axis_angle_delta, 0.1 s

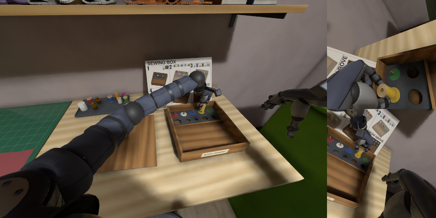R 494 -225 1036, 0 0 -100, 94 34 0, 96, tips 15 -12 123, 21 106 124, 4 106 125, -13 107 122, -28 104 102. L 695 -13 874, 0 1 -100, -87 50 0, 13, tips 15 -28 124, 15 -66 125, 6 -45 63, -10 -43 56, -22 -42 51. Base. Head 20 42. Camera 129 28 1310, 70 25 -67, 34 -94 0

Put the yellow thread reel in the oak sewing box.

right position: 0.0 0.0 0.0
left position: 0.0 0.0 -0.6; gripper: 0.0; thumb: 0.1 -1.1 -0.3; index: 0.2 1.1 -0.3; middle: 0.0 0.0 0.0; ring: 0.0 0.0 0.0; little: 0.1 0.1 0.0
base: 0.0 0.0 0.0
head: 0.0 0.1
